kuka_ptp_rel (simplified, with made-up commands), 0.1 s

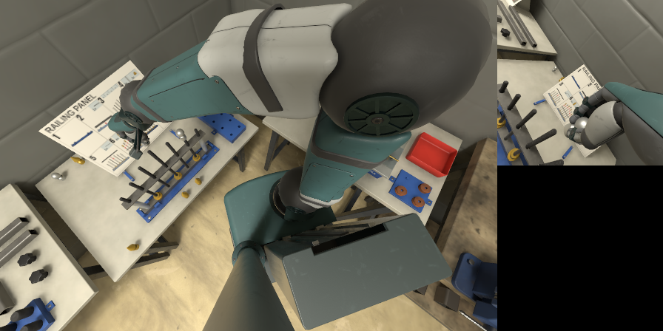R joints -53 -1 125 15 -3, 333 387 346, 7 4 -100, 56 83 7, 9, tips 16 33 124, 23 53 124, 6 61 126. Torso joints 648. Base. Camera -6 158 814, 35 -10 -93, -28 -96 0

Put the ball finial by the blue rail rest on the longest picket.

PTP_REL {A1 -0.52, A2 0.12, A3 0.29, A4 -0.39, A5 -1.87}
GRIP(0.1)
